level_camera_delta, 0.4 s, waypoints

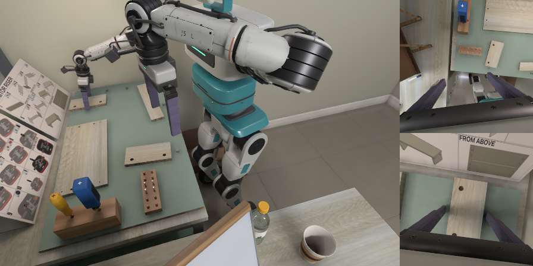R -672 740 1067, -20 98 -6, -27 0 96, 124. L -111 392 482, 0 100 0, -50 0 87, 128. Base. Camera 1534, -3 69 72, 100 4 0

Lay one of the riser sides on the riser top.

R500504500500500500463 L500500500 B500500500
